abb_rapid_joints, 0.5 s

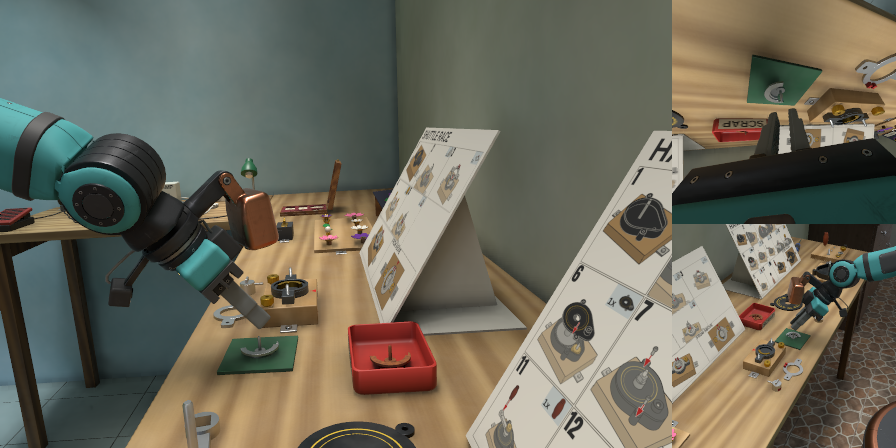R joints -23 -15 130 24 31 -37, 540 253 58, 44 42 -79, -69 73 0, 14. Camera 776 -276 284, -23 95 -20, 97 22 -5
MoveAbsJ [-22.8,-14.6,129.6,24.1,31.4,-37.4], vmax, fine, tool0;
g_MoveTo 14.3;

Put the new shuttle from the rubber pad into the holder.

MoveAbsJ [-22.9,-13.6,131.2,25.7,29.1,-39.3], vmax, fine, tool0;
